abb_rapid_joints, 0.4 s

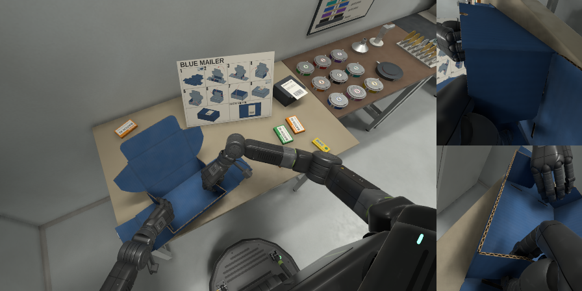R joints 54 15 -62 77 80 -71 -45, 434 40 24, -10 0 -99, -7 100 1, 0, tips 11 40 122, 20 49 124, 3 56 127, -13 47 122, -27 49 110. L joints 33 71 -64 111 67 -9 -67, 453 259 33, 75 4 -66, -6 100 -1, 0, tips 6 -43 121, 18 -56 125, 4 -54 126, -13 -52 123, -29 -53 110. Torso joints 279. Base. Camera 157 176 885, 45 -24 -86, -45 -89 1
T_ROB_R: MoveAbsJ [53.6,14.7,-62.0,77.4,79.9,-71.2,-44.5], vmax, fine, tool0;
T_ROB_R: g_MoveTo 0.0;
T_ROB_R: Set_thumb [10.5,40.3,122.2];
T_ROB_R: Set_index [20.1,48.8,124.1];
T_ROB_R: Set_middle [3.3,55.7,127.4];
T_ROB_R: Set_ring [-12.6,47.2,122.0];
T_ROB_R: Set_little [-27.2,48.8,109.5];
T_ROB_L: MoveAbsJ [33.1,70.8,-63.9,110.5,66.6,-9.3,-67.3], vmax, fine, tool0;
T_ROB_L: g_MoveTo 0.0;
T_ROB_L: Set_thumb [5.7,-42.9,121.3];
T_ROB_L: Set_index [17.9,-55.8,125.3];
T_ROB_L: Set_middle [3.6,-53.6,125.8];
T_ROB_L: Set_ring [-13.1,-51.8,122.6];
T_ROB_L: Set_little [-28.8,-53.2,109.7];
Set_torso [279.1];
Set_base [0.0,0.0,0.0];

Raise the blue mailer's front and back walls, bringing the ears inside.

T_ROB_R: MoveAbsJ [53.1,14.9,-62.4,77.5,79.3,-70.9,-44.5], vmax, fine, tool0;
T_ROB_R: Set_thumb [27.0,66.2,110.2];
T_ROB_R: Set_index [19.6,36.0,117.9];
T_ROB_R: Set_middle [5.1,35.2,113.9];
T_ROB_R: Set_ring [-12.5,47.7,122.0];
T_ROB_R: Set_little [-27.1,49.2,109.5];
T_ROB_L: MoveAbsJ [34.3,69.7,-66.4,108.1,69.5,-9.2,-69.7], vmax, fine, tool0;
T_ROB_L: Set_thumb [19.0,-71.3,107.3];
T_ROB_L: Set_index [19.3,-37.5,118.1];
T_ROB_L: Set_middle [4.7,-42.7,120.4];
T_ROB_L: Set_ring [-11.7,-45.0,119.7];
T_ROB_L: Set_little [-27.1,-48.4,108.6];
Set_torso [278.1];
Set_base [0.2,0.1,0.0];
